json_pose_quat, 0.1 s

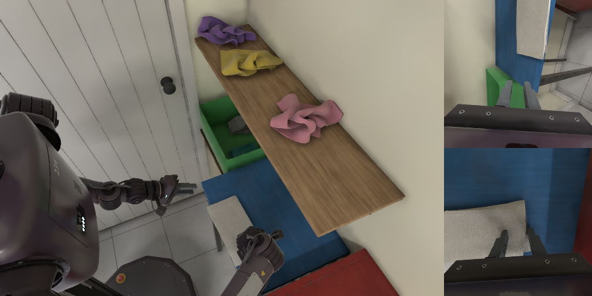R 499 -115 822, 11 9 -99, 8 -99 -8, 38. L 386 164 895, 85 -1 -53, -53 0 -85, 22. Base. Camera 335 -364 1800, 20 58 -79, 93 -38 -5
{"right": {"position": [0.499, -0.115, 0.822], "rotation": [0.044, -0.997, -0.038, -0.055], "gripper": 0.038}, "left": {"position": [0.386, 0.164, 0.895], "rotation": [0.339, -0.618, 0.620, -0.343], "gripper": 0.022}, "base": [0.000, 0.000, 0.000]}

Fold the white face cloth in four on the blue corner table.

{"right": {"position": [0.499, -0.115, 0.820]}, "left": {"position": [0.386, 0.164, 0.896]}}
